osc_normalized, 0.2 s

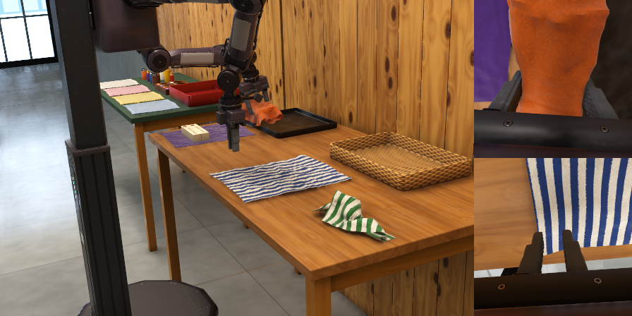R 292 -228 92, 0 1 -100, -5 -100 -1, 23. L 604 219 84, 21 0 -98, 98 0 21, 66. Base. Camera -367 -1773 588, 38 87 -30, 91 -41 -6

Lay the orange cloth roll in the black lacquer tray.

[-0.002, 0.001, 0.001, 0.000, 0.000, 0.000, 0.59, -0.001, -0.004, 0.001, 0.000, 0.000, 0.000, -0.16, 0.014, -0.001, -0.002]
